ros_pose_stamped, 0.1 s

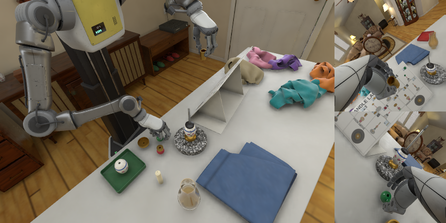R 476 -185 819, 0 0 -100, 98 20 0, 47, tips 13 19 134, 25 82 136, 6 82 136, -11 44 70. L 586 84 1145, 0 0 -100, -96 30 0, 20, tips 16 -32 134, 26 -70 135, 7 -67 135, -11 -47 60. Camera 848 -564 1492, -44 56 -70, 85 51 -12
right_pose: {position: {x: 0.4759, y: -0.1848, z: 0.8192}, orientation: {x: 0.632, y: 0.775, z: 0.000, w: 0.000}}
right_gripper: {position: 0.0465}
right_thumb: {thumb_x: 0.0134, thumb_y: 0.0193, thumb_z: 0.1342}
right_index: {index_x: 0.0254, index_y: 0.0820, index_z: 0.1359}
right_middle: {middle_x: 0.0064, middle_y: 0.0820, middle_z: 0.1359}
right_ring: {ring_x: -0.0106, ring_y: 0.0438, ring_z: 0.0699}
left_pose: {position: {x: 0.5859, y: 0.0837, z: 1.1446}, orientation: {x: -0.593, y: 0.805, z: 0.000, w: 0.001}}
left_gripper: {position: 0.0203}
left_thumb: {thumb_x: 0.0156, thumb_y: -0.0323, thumb_z: 0.1336}
left_index: {index_x: 0.0261, index_y: -0.0703, index_z: 0.1346}
left_middle: {middle_x: 0.0074, middle_y: -0.0674, middle_z: 0.1349}
left_ring: {ring_x: -0.0109, ring_y: -0.0468, ring_z: 0.0603}

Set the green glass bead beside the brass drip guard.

right_pose: {position: {x: 0.4759, y: -0.1851, z: 0.8594}, orientation: {x: 0.632, y: 0.775, z: 0.000, w: -0.001}}
right_thumb: {thumb_x: 0.0134, thumb_y: 0.0186, thumb_z: 0.1342}
right_index: {index_x: 0.0254, index_y: 0.0830, index_z: 0.1359}
right_middle: {middle_x: 0.0064, middle_y: 0.0831, middle_z: 0.1358}
right_ring: {ring_x: -0.0106, ring_y: 0.0438, ring_z: 0.0711}
left_pose: {position: {x: 0.5859, y: 0.0836, z: 1.1448}, orientation: {x: -0.593, y: 0.805, z: 0.000, w: 0.001}}
left_gripper: {position: 0.0056}
left_thumb: {thumb_x: 0.0087, thumb_y: -0.0496, thumb_z: 0.1276}
left_index: {index_x: 0.0237, index_y: -0.0589, index_z: 0.1313}
left_middle: {middle_x: 0.0070, middle_y: -0.0614, middle_z: 0.1323}
left_ring: {ring_x: -0.0109, ring_y: -0.0469, ring_z: 0.0603}
